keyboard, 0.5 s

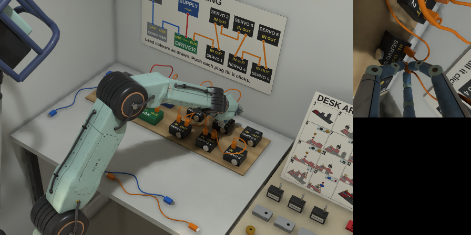R 248 1067 1334, 38 66 65, 36 -75 56, 20, tips 0 -26 144, 11 -8 142, -12 -7 141. Base. Camera 1152, 3 64 77, 100 -5 0

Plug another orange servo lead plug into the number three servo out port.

> d1 f12 s2 i1 e1 z8
